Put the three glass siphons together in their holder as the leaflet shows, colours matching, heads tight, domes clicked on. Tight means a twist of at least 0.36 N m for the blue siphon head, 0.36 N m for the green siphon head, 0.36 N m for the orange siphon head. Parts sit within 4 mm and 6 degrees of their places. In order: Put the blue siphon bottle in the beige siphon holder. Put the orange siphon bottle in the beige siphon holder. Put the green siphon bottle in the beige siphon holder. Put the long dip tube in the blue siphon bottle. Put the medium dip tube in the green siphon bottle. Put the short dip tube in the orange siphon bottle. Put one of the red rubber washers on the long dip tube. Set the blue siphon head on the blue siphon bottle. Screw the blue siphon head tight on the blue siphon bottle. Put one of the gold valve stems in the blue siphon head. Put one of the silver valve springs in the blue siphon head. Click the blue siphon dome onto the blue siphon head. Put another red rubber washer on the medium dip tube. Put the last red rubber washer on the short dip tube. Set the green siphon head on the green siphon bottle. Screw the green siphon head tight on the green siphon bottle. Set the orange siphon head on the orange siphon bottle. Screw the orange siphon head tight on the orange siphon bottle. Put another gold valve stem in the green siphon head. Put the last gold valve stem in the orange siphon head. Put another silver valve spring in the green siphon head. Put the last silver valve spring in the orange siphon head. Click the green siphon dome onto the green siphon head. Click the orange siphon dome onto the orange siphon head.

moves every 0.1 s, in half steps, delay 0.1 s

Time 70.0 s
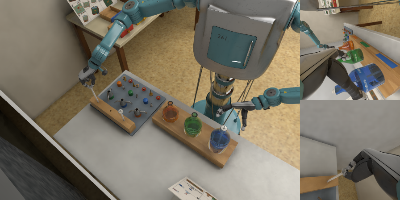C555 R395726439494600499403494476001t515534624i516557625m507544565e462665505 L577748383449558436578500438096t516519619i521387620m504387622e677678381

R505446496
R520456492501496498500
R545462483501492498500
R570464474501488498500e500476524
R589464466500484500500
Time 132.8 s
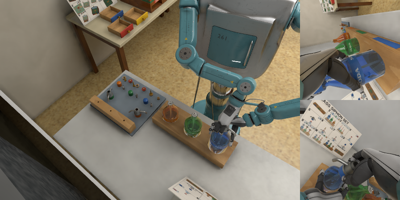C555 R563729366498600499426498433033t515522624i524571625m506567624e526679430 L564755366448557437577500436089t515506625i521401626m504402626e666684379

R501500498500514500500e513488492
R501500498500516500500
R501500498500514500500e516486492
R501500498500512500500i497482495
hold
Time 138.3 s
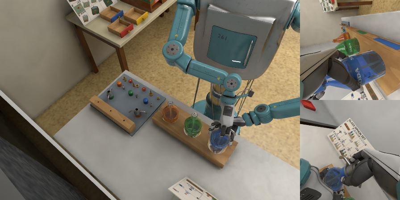C555 R563729365500600498471498404036t515519624i524569625m507571625e511675432 L564755367448557437577500437091t515506625i521398626m504402627e666684379

Rt501520496i499491498m499491497
Rt501520496i499490498m499490497
Rt501520495m500489497
hold
Rt502521494i498489497
Rt502522494
R500500500500502500500t502523494m500488496
R500500500500508500500i499488497
R500500500500512500500t502524494
R501500498500512500500t502526493i498487497m499487496
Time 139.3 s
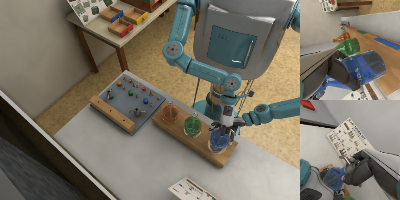C555 R564729365500600498468498405033t515521624i524568625m507571625e512675432 L564755367448557436577500437091t515506625i521398626m504402627e666684379

R500500500500512500500t503528492i498487496m499486495
R500500500500512500500
R498500499500512500500t505528492i498487496
R498500499500512500500t506528492m499485495
R500500500500512500500
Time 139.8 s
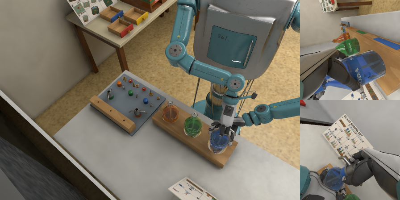C555 R564729365500600498458498409033t512521624i525567625m507571625e514676431 L564755367448557437577500436091t515506625i521398626m504402627e666684379

R500500500500512500500
R497500500500510500500t509528491
R497500500500508500500
R497500500500506500500
R497500500500506500500t511528491m498484494
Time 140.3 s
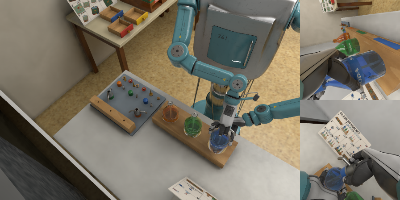C555 R564729365500600498452498413033t511521624i525567625m508571625e516677431 L564755367448557437577500436091t515506625i521398626m504402627e666684379

R497500500500506500500
R499500502500506500500
R500500500500506500500t512529492
R498500499501508498500
R497500500
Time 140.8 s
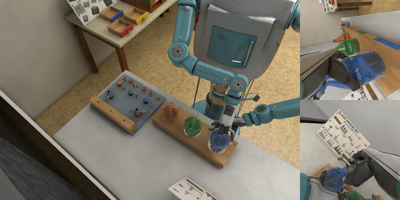C555 R564729365500600498449498414033t511521624i525567625m507571625e517677431 L564755367448557437577500436091t515506625i521398626m504402627e666684379

R499500502500506500500t514529491
R499500502502506501500
R499500502502508501500
R497500500500508500500
hold
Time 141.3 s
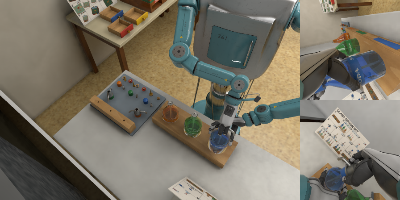C555 R564729365500600498446498416033t512521624i525567625m507571625e518677431 L564755367447557437577500436091t514506625i521398626m504402627e666684379

R497500500500506500500
R500500500500508500500t514529491
R500500500500500500500 L500500500500500500500
hold
hold
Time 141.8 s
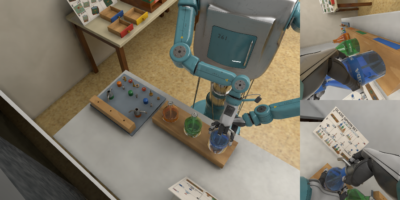C555 R564729365500600498446498416033t513521624i525566625m507571625e518677431 L564755367447557438576500435091t515506625i521399626m504402627e666684379

hold
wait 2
R500500500500508500500t514529491
R500500500500512500500
R500500500500514500500
R499500502500512500500t502526491i497487496m498481493 Lt502479503i498514503m500511500
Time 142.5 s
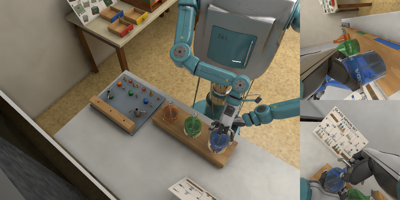C555 R564729365500600498442498419018t529533622i523562624m506568625e520677430 L564755367447557438576500435091t513506625i521399626m504402627e666684379

Rt493517495i498489497m499481493
Rt489510498i499492498m500487496
Rt490508498i500493498
Rt490509497i500492498m500487496 Lt505479503
Rt491509497m500485495
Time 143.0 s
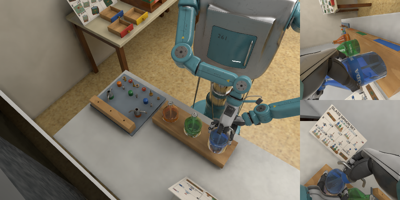C555 R564729364499600497440497420000t528545618i523555623m506564625e520677430 L564755368447557437576499435090t513505625i521399626m504402627e665684378

R500500500500500500500t492509497i499492497
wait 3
Rt496509497i498494498m498486495
Rt497504499i499497499m499494498 Lt506479503i497514503
Rt500499500i501500500m501500500
Ri501501500m501501500
Rt499498500i500502500m500501500
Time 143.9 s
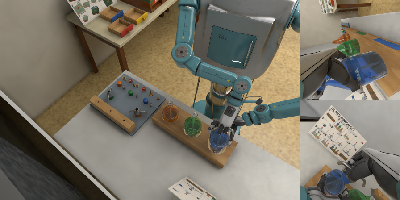C555 R564729364499600496440496420002t529544619i524556624m508565626e521677430 L564755367447557437576499435090t514506625i520399626m504402627e665684378

Rt498497500m500502499
Rt498495501i500503500m500503499
Rt492481505i501513501m500509500
Rt489468506i500522501m499513500
Rt486460504i500521501m499516500
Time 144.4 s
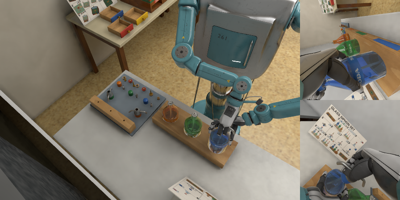C555 R564728364499600497439497421034t527526623i524574625m507576625e521677430 L564755367448557437576499435090t515506625i520399626m504402627e665684378

Rt484456500i500518501m499513500
Rt485473497
Rt497497500m500504500
Rt502510502
Rt504512502 Lt501478503m501509499
